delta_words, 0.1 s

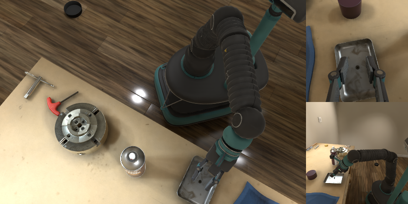R 158 860 90, -39 77 -51, -80 0 60, 34. Camera 1779, 1 93 36, 100 -2 0

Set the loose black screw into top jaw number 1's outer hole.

R left 1 down 3
